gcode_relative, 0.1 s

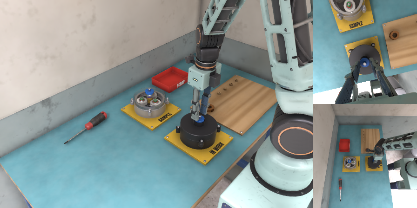R 355 -112 987, 1 0 -100, 0 -100 0, 36. Base. Camera -57 525 1583, 56 -57 -60, -72 -69 -1

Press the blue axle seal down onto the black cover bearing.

G91 G1 X0.0 Y0.0 Z0.0 A0.0 B0.0 C0.0 S44.7
